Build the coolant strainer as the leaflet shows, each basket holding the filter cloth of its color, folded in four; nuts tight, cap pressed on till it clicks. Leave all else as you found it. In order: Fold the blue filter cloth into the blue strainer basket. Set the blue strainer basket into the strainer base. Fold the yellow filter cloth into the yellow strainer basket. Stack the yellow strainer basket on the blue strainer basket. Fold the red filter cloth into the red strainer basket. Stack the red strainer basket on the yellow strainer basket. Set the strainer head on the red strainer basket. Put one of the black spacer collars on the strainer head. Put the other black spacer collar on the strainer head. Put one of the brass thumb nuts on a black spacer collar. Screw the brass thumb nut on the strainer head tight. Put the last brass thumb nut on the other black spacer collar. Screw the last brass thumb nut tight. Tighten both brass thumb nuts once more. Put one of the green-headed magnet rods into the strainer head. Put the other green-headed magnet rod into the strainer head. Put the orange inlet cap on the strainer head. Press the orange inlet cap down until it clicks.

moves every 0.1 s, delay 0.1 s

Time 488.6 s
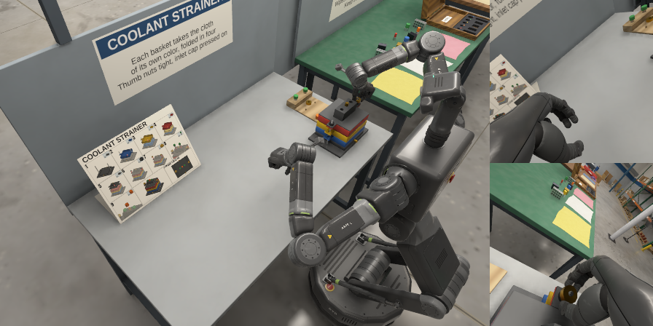C548 R632756577500600501575500566020t518529624i523566625m505563624r490543556l478541551e687686573 L538754471507600506560500420028t515475624i524432625m506431625r490460566l478461559e547734375

R499501502500480500500t502526490m501490496
R498500502500479500500e513499500
R498500502500479500500t499526490
R498500501500480500500
R498501501500480500500t497526490
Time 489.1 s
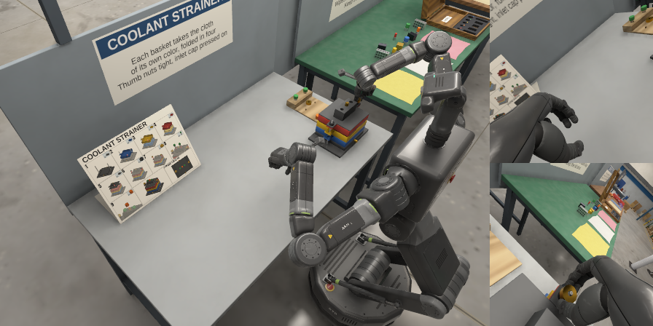C548 R633756577500600500549500587020t522530624i522566625m505563624r490543556l478541551e693686573 L538754471507600506560500420028t515475624i524432625m506431625r490460566l478461559e547734375

R498500501500479500500
R498500501499479500500t495526490
R498500501499479500500
R499500501500480499500
R500500500500480500500
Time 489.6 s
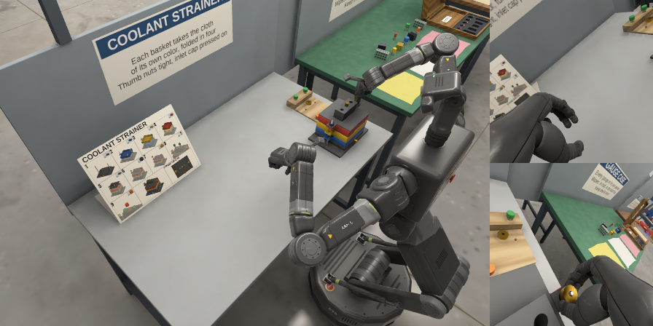C548 R632756577499600500517500598020t518530624i522566625m506564625r490543556l478541551e702689574 L538754471507600506560500420028t515475624i524432625m506431625r490460566l478461559e547734375

R500501500500479500500
R500501501500479500500e523517502
R499500501500480500500t497526490i499486496
R499500500500480500500
R500500500500479500500
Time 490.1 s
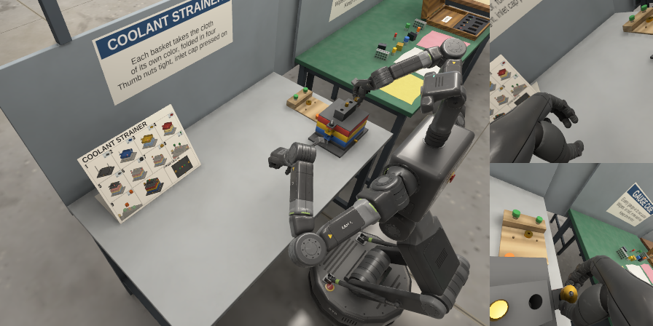C548 R632756577499600500484500599020t518530624i522566625m506564625r490543556l478541551e712695574 L538754471507600506560500420028t515475624i524432625m506431625r490460566l478461559e547734375

R500501501500479499500
R500501501500480500500t496525490
R500500500500480500500
R500500500500480500500
R500501501500480500500
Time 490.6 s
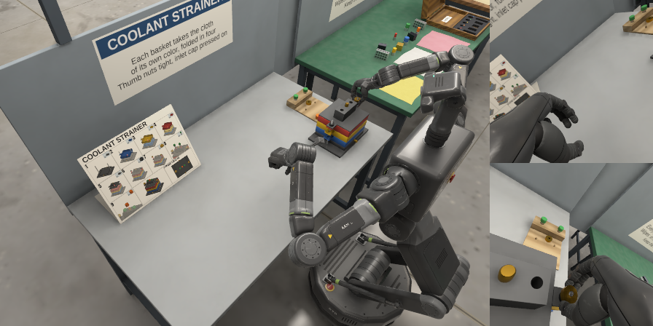C548 R632755577499600501452499588021t517529624i522565625m506565625r490543556l478541551e722702573 L538754471507600506560500420028t515475624i524432625m506431625r490460566l478461559e547734375

R500501501499481500500
R500500500499488500500
hold
R500501500500499500500
Rt496526490i499487496
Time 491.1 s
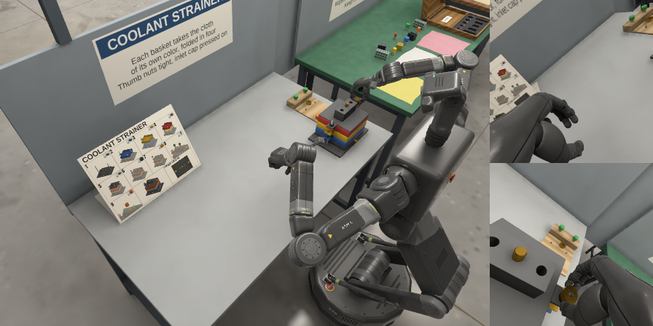C548 R632755577499600500433500574021t516529624i522565625m506565625r490543556l478541551e728706572 L538754471507600506560500420028t515475624i524432625m506431625r490460566l478461559e547734375

hold
Rt498513496i500493498m500494498
Rt501500500i499500500m500499500
Rt501499500i499501500m500501500
Rt501499500i499502500
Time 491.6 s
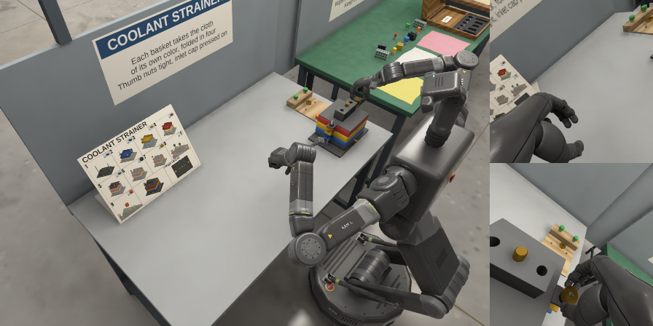C548 R632756577499600500432499574023t515528624i522566625m506566625r490543556l478541551e728706571 L538754471507600506560500420028t515475624i524432625m506431625r490460566l478461559e547734375

Rt501499500i500502500m500502500
Rt500498500i500502500m500502500
R500498501t500495500i500504500m500504500r500499502l500499501
R500496501i501504500r500499504l500499503
R500492500l501498507
R500489499t500499500i501500500r500499506
